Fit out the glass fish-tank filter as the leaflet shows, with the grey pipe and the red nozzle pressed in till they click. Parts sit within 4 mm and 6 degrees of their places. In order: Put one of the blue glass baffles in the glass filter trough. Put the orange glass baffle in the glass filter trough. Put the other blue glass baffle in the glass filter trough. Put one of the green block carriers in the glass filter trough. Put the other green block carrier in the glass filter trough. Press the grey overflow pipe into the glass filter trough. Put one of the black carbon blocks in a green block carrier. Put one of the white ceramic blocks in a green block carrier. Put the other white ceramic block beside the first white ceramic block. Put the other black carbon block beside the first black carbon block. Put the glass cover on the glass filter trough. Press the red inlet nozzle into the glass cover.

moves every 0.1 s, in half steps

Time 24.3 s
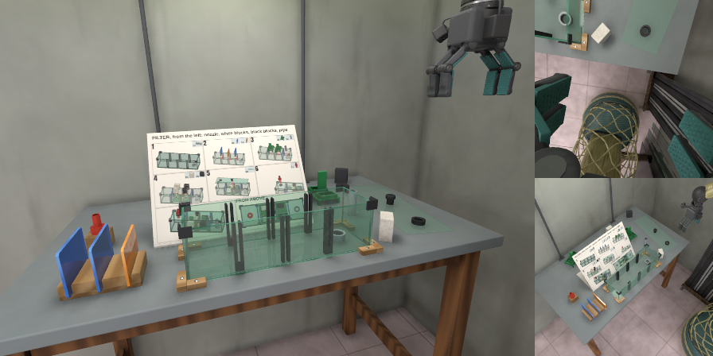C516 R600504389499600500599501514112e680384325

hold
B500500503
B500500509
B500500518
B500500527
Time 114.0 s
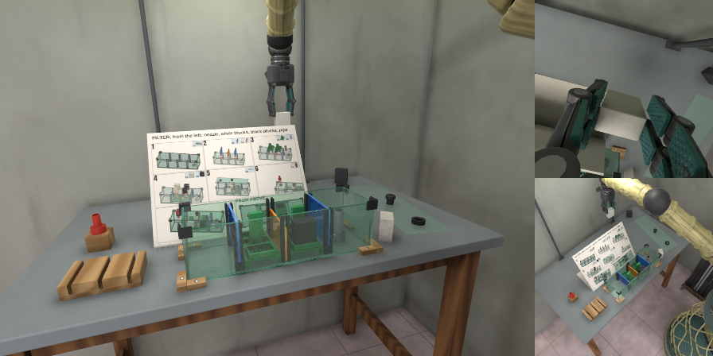C516 R515511493500600501597500523049e519419379

R483440410499498498500e483444415
R483456402e480450410
R480468396e481456407
R479482395497498499500e482464409
R480494394e482470409
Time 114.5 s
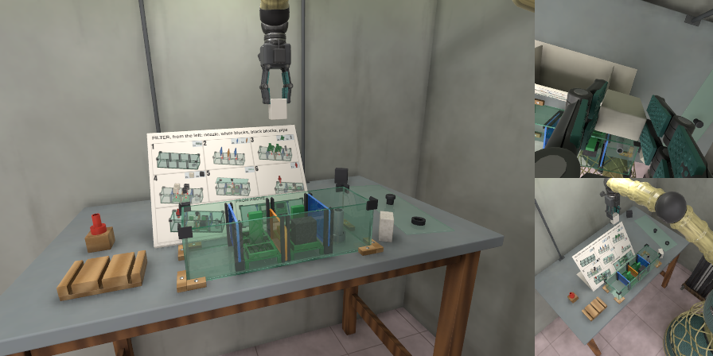C516 R510502466500600501597500524049e514405354

R480504394e482476409
R479512392499498498500e482480409
R479518392e484484412
R481524395e484490417
R482532397497498499500e485496418
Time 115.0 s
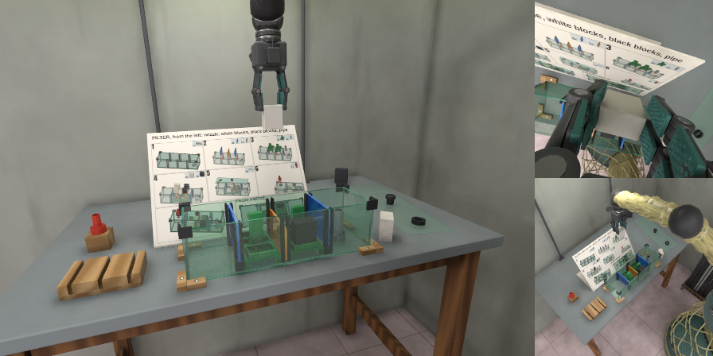C516 R505507437500600501597500525049e510400328

R481536398e487498422
R483538402e493496428
R484542403e520476447
R485546405e545460465
R487548408498498501500e547460478
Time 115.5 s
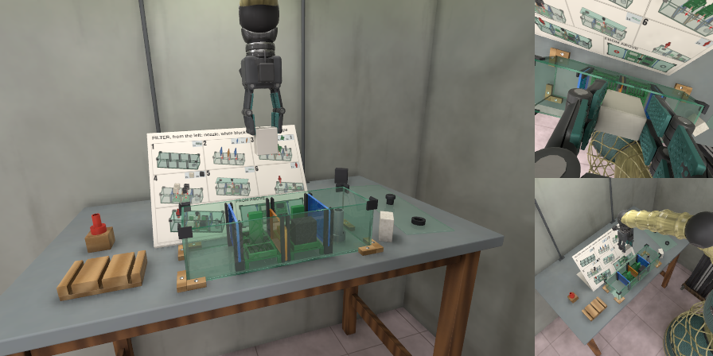C516 R500519410500600500597500526049e513395311

R485552409e538470483
R484558412e535474493
R484562419500498500500e519488496
R488560431e499502494
R493552451e488508500
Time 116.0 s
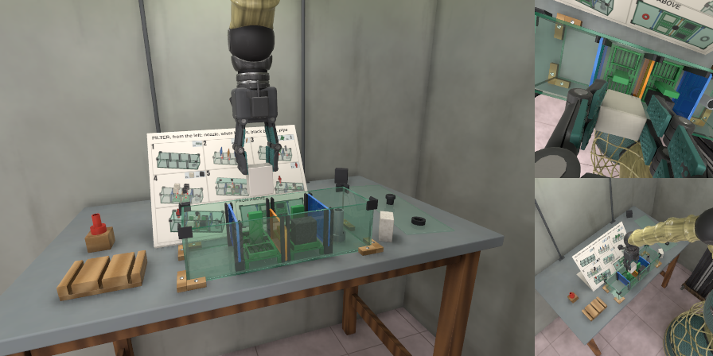C516 R496536388500600500596500527049e519391307

R494540473e488508511
R498520489e494504510
R501506497498498501500e500502504
Re501500502
R499498498500500500500
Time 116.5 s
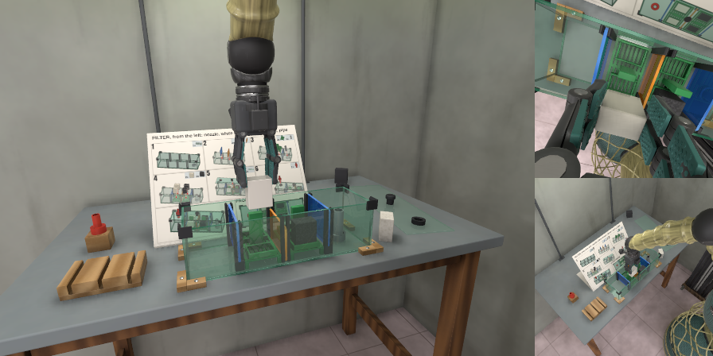C516 R496540386500600500596500528049e517392309

R499502498
R499522498
R497544499
R498562501
R500568500
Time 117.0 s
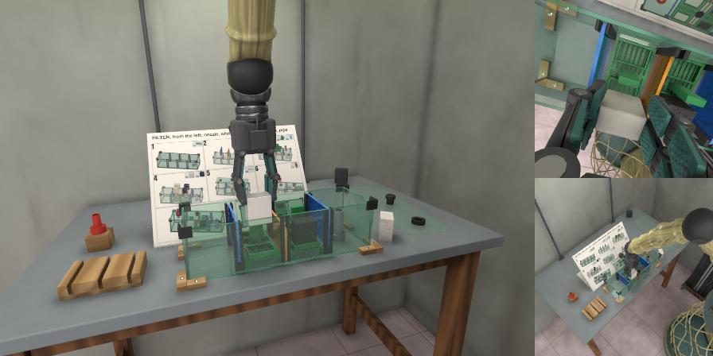C516 R495551386500600500596500528049e514395315

R501568497
R500562500
R500546500
R500532500e489516529
R501522497e490512519
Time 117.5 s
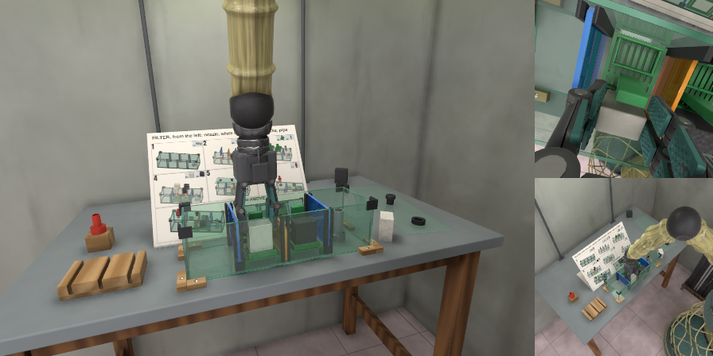C516 R495564386500600500596500528049e509401328

R501518497e494510517
R499510498e499506510
R500502500498500501500e499502503
Re498502501
hold
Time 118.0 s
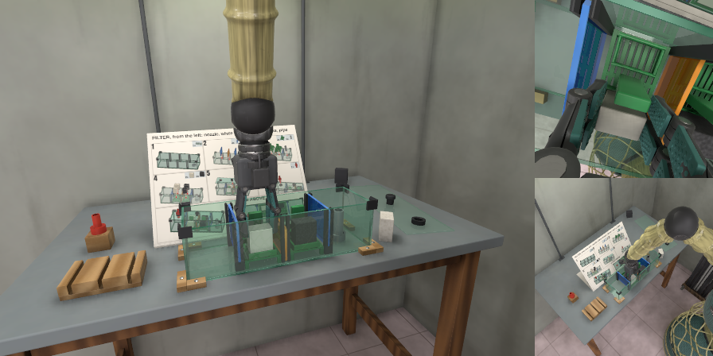C516 R495566386500600499596500528049e508402331

R500500500500500500510
R500500500500500500507
hold
hold
R499500498
